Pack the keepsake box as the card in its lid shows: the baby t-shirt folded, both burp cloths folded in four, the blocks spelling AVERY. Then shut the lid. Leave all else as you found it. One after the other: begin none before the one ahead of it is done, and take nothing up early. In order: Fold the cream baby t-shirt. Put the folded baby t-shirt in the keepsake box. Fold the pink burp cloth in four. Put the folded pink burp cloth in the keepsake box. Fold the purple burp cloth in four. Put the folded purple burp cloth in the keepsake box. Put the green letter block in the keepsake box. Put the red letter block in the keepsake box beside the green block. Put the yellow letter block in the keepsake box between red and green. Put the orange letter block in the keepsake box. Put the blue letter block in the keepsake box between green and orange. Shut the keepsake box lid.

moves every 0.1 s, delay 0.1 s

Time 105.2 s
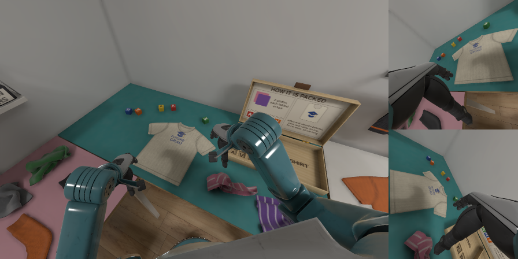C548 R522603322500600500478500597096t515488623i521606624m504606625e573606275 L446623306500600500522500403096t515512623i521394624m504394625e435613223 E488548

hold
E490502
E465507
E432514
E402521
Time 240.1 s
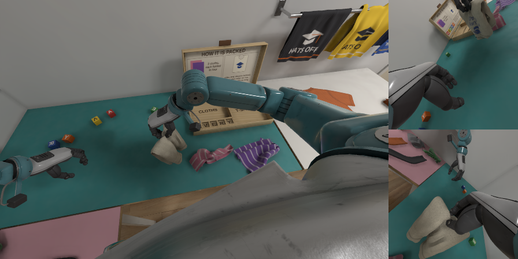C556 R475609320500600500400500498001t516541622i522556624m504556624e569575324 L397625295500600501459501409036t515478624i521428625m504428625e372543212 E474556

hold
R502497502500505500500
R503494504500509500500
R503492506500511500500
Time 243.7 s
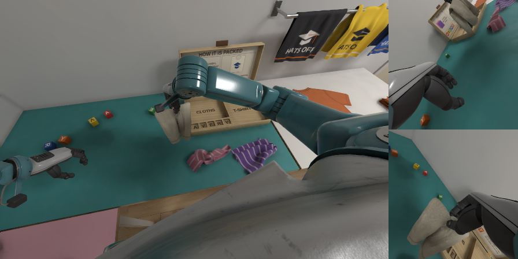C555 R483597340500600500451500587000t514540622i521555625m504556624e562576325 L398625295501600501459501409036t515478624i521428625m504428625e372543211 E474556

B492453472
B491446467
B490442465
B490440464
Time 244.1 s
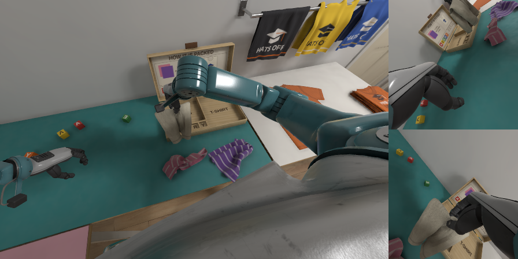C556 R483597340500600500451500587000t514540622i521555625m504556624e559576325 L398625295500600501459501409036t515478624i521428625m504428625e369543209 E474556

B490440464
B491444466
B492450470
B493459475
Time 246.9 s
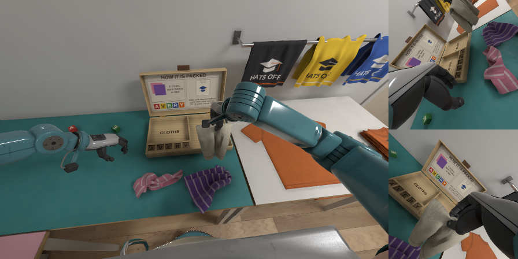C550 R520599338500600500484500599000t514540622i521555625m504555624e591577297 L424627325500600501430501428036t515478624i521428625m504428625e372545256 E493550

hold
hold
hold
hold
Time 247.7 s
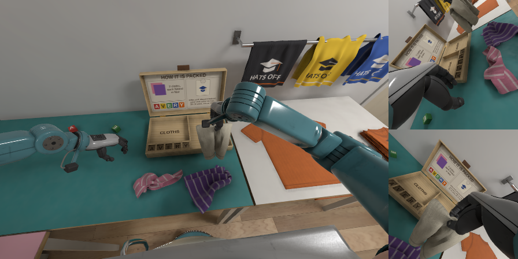C550 R520599338500600500484500599000t514540622i521555625m504555624e591577297 L424627325500600501430501428036t515478624i521428625m504428625e372545256 E493550

hold
hold
hold
hold
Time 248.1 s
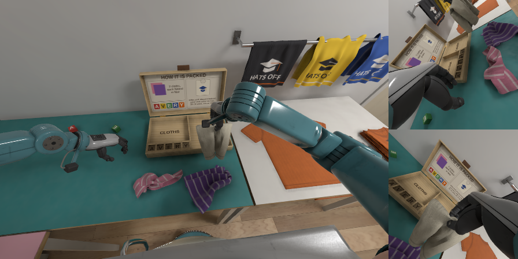C550 R520599338500600500484500599000t514540622i521555625m504555624e591577297 L424627325500600501430501428036t515478624i521428625m504428625e372545256 E493550

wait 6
R500501512
R499501524500501500500
R499501528
R499502528500501500500
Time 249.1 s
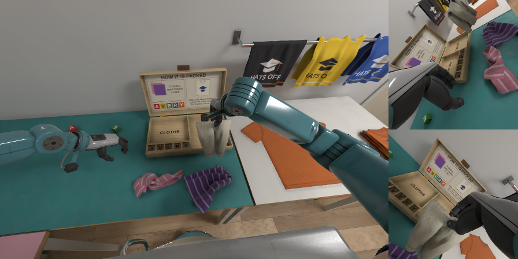C550 R520599345500600500485500599000t514540622i521555625m504555624e589577298 L424627325500600501430501428036t515478624i521428625m504428625e372545256 E493550

R499502528
R499502528501501500500
R499501528
R500501528500501500500
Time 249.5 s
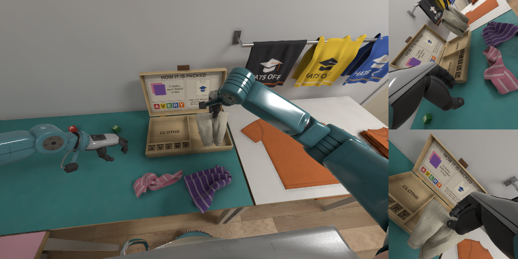C550 R519600357500600500486500599000t514540622i521555625m504555624e586575301 L424627325500600501430501428036t515478624i521428625m504428625e372545256 E493550

R500502528
R499502528501502500500
R499502527
R499502526
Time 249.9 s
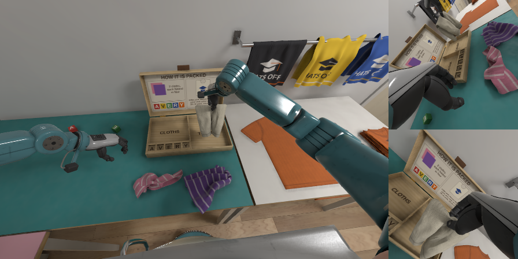C550 R519601369500600500488500599000t514540622i521555625m504555624e581573304 L424627325500600501430501428036t515478624i521428625m504428625e372544256 E493550

R499504525
R499505523
R498506522
R498507521
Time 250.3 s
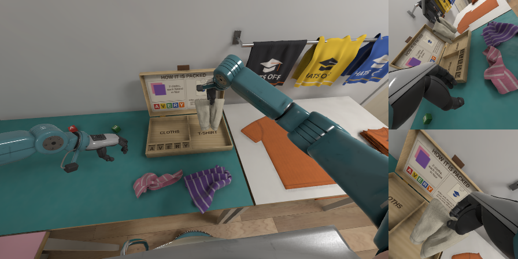C550 R519603380500600500488500599000t514540622i521555625m504555624e575571307 L424627325500600501430501428036t515478624i521428625m504428625e372545256 E493550

R499507521
R499507521
R499506521
R498506521
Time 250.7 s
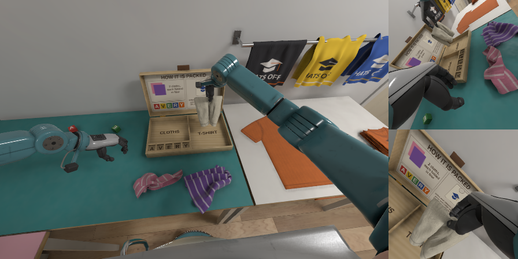C550 R518606389500600500488500599000t514540622i521555625m504555624e568568309 L424627325500600501430501428036t515478624i521428625m504428625e372545256 E493550

R498507519
R498508517
R499509514
R499508510
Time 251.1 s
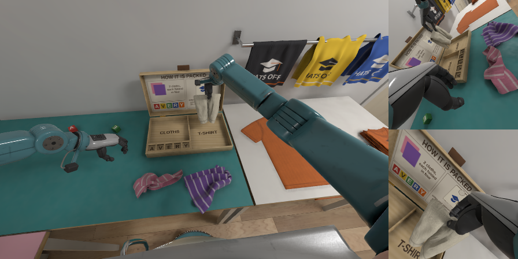C550 R517609397500600500488500599000t514540622i521555625m504555624e560564311 L424627325500600501430501428036t515478624i521428625m504428625e372545256 E493550

R500509507
R500510505
R499510505
R499510505
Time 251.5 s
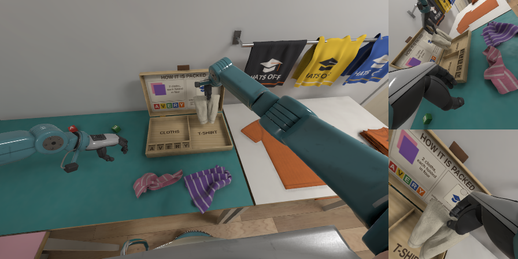C550 R517614400500600500488500599000t514540622i521555625m504555624e555562311 L424626325500600501430501428036t515478624i521428625m504428625e372545256 E493550

R499510505
R499509504
R499505502
hold
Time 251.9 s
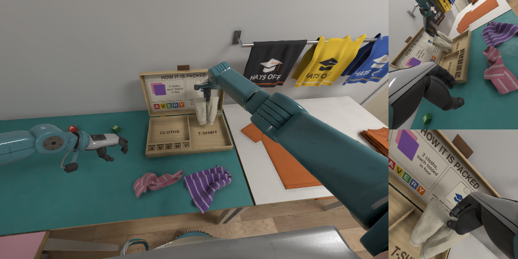C550 R517618402500600500488500599000t514540622i521555625m504555624e549560311 L424627325500600501430501428036t515478624i521428625m504428625e372545256 E493550

hold
hold
hold
hold
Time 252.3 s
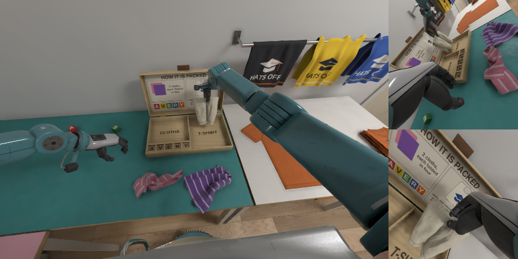C550 R516618402500600500488500599000t514540622i521555625m504555624e548560311 L424627325500600501430501428036t515478624i521428625m504428625e372545256 E493550

hold
hold
hold
hold
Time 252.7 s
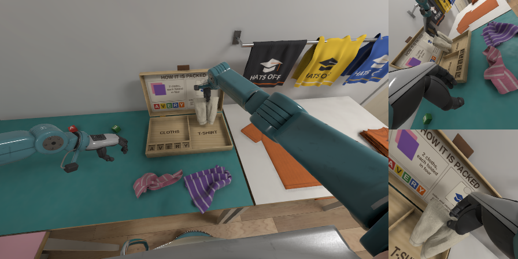C550 R517618402500600500488500599000t514540622i521555625m504555624e549560311 L424627325500600501430501428036t515478624i521428625m504428625e372545256 E493550

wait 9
R501504500
R501508500499501501500
R500510499
R500509498
R501510496
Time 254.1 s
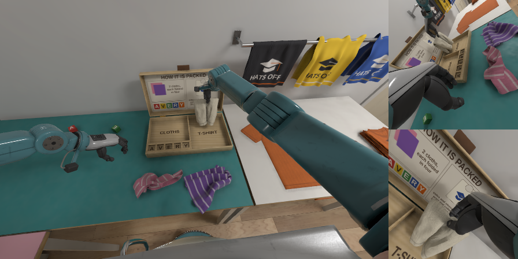C550 R517620401500600499489501599000t514540622i521555625m504555624e546559311 L424627325500600501430501428036t515478624i521428625m504428625e372545256 E493550

R501509495
R501509494
R501509492
R501509492
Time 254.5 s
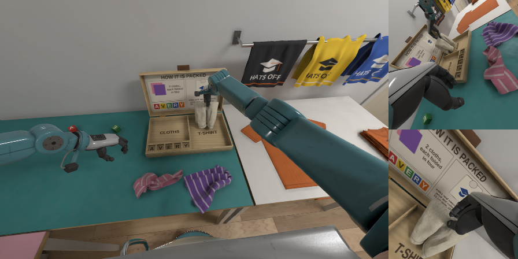C550 R517624399500600500489500599000t514540622i521555625m504555624e550564310 L424626325500600501430501428036t515478624i521428625m504428625e372545256 E493550

R501508492
R501509492
R501509491e512508497
R502509491
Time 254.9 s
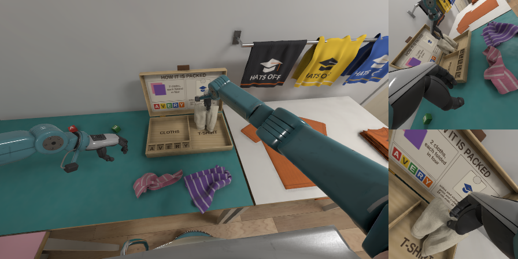C550 R517628396499600500489500599000t514540622i521555625m504555624e555570308 L424627325500600501430501428036t515478624i521428625m504428625e372545256 E493550

R501509490
R501510490
R501510490
R502510490
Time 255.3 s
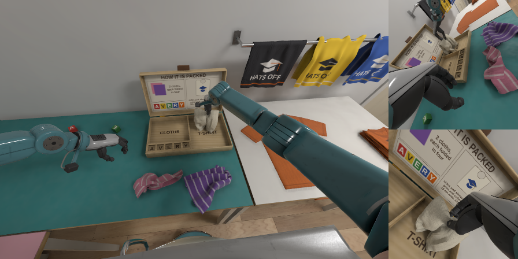C550 R518632392499600500489500599000t514540622i521555625m504555624e560574307 L424627325500600501430501428036t515478624i521428625m504428625e372545256 E493550

R501510490
R501510490
R501510490
R501510489
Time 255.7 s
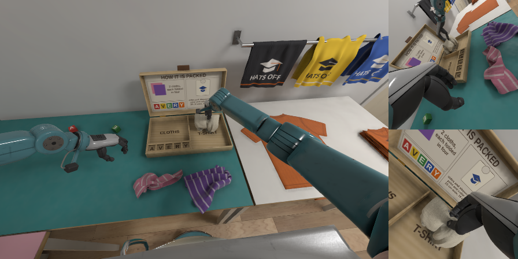C550 R519637387500600500489500599000t514540622i521555625m504555624e563578304 L424627325500600501430501428036t515478624i521428625m504428625e372545256 E493550

R501510489
R502510489
R501509488501500500500
R501509487
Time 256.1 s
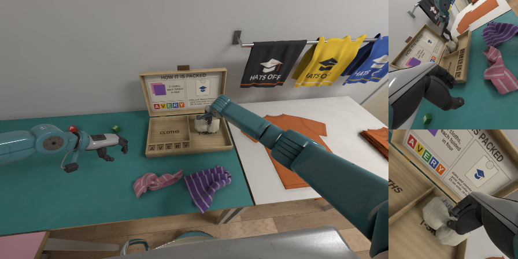C550 R519641383500600500489500599000t514540622i521555625m504555624e567581302 L424627325500600501430501428036t515478624i521428625m504428625e372545256 E493550

R502510487501500500500
R502510488502500500500
R502510487
R501509487501500500500
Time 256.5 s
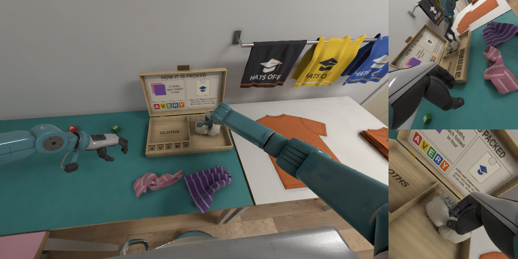C550 R520645377500600502489498599000t514540622i521555625m504555624e571586298 L424627325500600501430501428036t515478624i521428625m504428625e372545256 E493550

R501509487501500501500
R501509488501500501500
R502508489502500500500
R501507489e508504494
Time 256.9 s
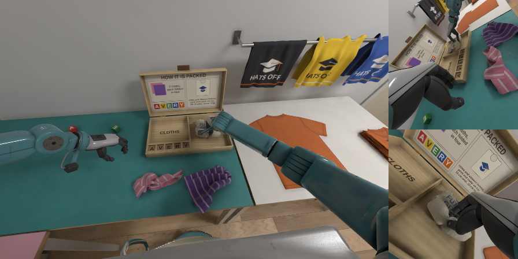C550 R520649372499600504489496599000t514540622i521555625m504555624e574589294 L424627325500600501430501428036t515478624i521428625m504428625e372545256 E493550

R501507490501500500500
R501505492501500500500
R501505492502500500500
R501504492
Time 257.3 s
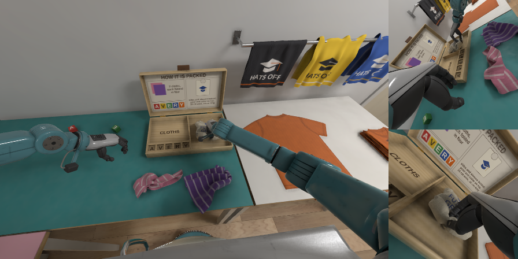C550 R521652368499600506489494599000t514540622i521555625m504555624e577591291 L424626325500600501430501428036t515478624i521428625m504428625e372545256 E493550

R501504492501500500500
R501502495
R500502498
hold
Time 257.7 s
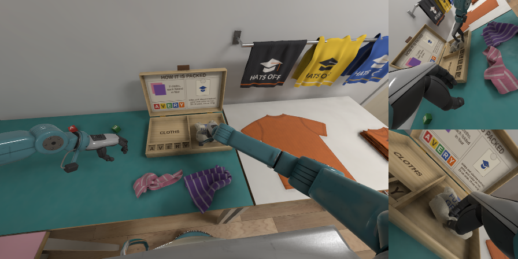C550 R521653365499600508489492599000t514540622i521555625m504555624e579593289 L424626325500600501430501428036t515478624i521428625m504428625e372545256 E493550

hold
hold
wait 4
R501500497499500500500
R501501494
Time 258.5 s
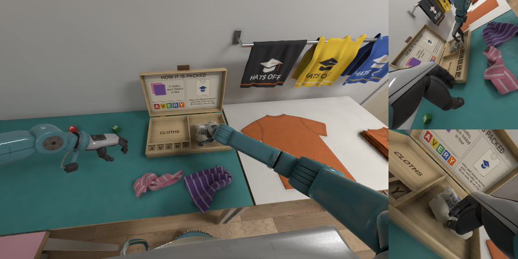C550 R521653365499600508489492599000t514540622i521555625m504555624e578593289 L424627325500600501430501428036t515478624i521428625m504428625e372545256 E493550

R501501493498500500500
R500500494498500500500
R500500497498500500500t503510497i500492497m501498499
R500500500497500500500t502500500i500500499m501502500
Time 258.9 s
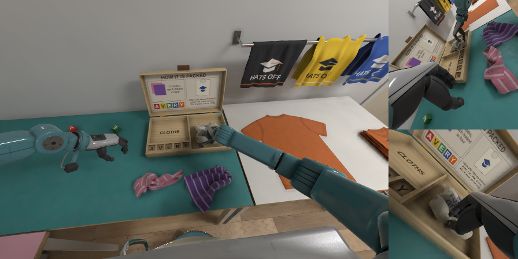C550 R521653362499600506489494599000t514540622i521555625m504555624e580593288 L424626325500600501430501428036t515478624i521428625m504428625e372545256 E493550

R500500502497500500500t501494502i500505501m500505502
R499500502498500500500t501493502i500506501
R500500502498500499500t501493502m500505502
R500499502498500499500i500504500m500503500
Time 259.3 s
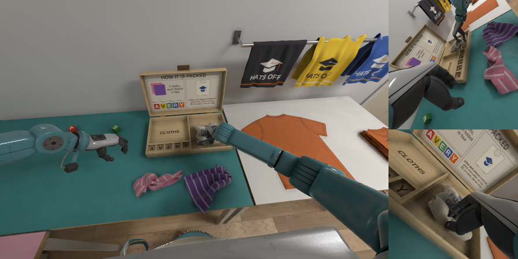C550 R521653363499600502489498599010t515535624i521560625m504560625e579592289 L424626325500600501430501428036t515478624i521428625m504428625e372545256 E493550

R499499502t500493500i500507500m500507500
R500499502499500500500i500506500
R500499502
R500499502
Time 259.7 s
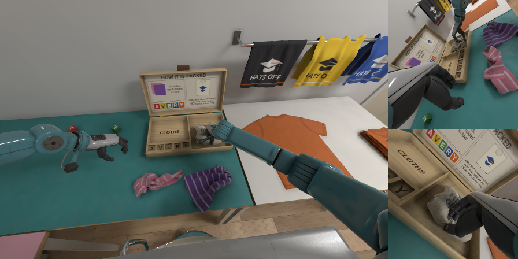C550 R521653363500600500489500599023t515528625i521566625m504566625e578592290 L424626325500600501430501428036t515478624i521428625m504428625e372545256 E493550

R500500502
R500499502t500498500i500501500m500501500
R500498501i500502500m500502500
R500498500t500498500
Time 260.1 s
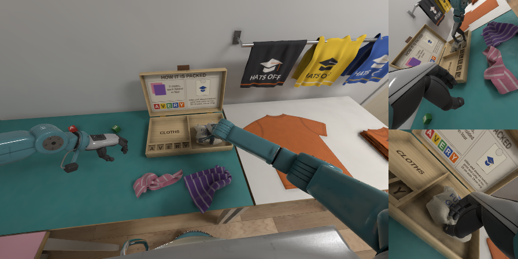C550 R521653364500600500489500599025t515526624i521567626m504567626e577591291 L424626325500600501430501428036t515478624i521428625m504428625e372545256 E493550

R500497500
R500497500t500498500i500502500m500502500
R500495499
R501493499
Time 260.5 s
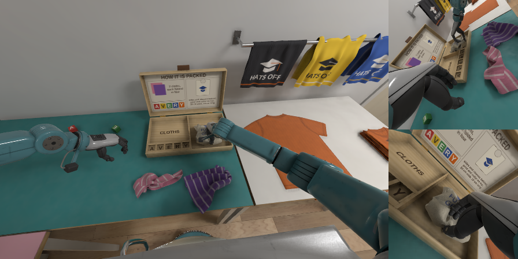C550 R521651364500600500489500599029t515525624i521569626m504569626e578591291 L424626325500600501430501428036t515478624i521428625m504428625e372545256 E493550

R501491498
R500491498
R499491498
R500491499
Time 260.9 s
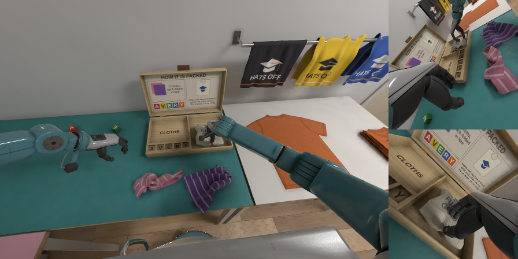C550 R521648363500600500489500599031t515524624i521570626m504570626e579590291 L424626325500600501430501428036t515478624i521428625m504428625e372545256 E493550

R500492499
R501491498500499500500t501498500i500502500m500502500
R505487496500496500500
R509483494500494500500e519491500
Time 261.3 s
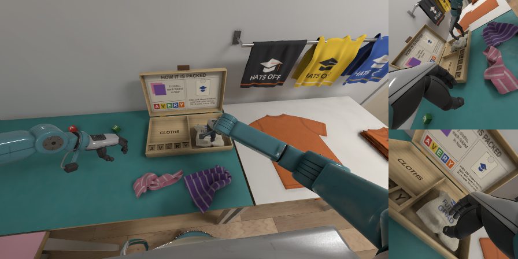C550 R522644362500600500487500599032t515523624i521571626m504571626e581590291 L424627325500600501430501428036t515478624i521428625m504428625e372545256 E493550

R511481494500493500500t500499500e522489500
R511481494500492500500
R510481493500492500500
R511481493500492500500t500497500i500502500m500502500
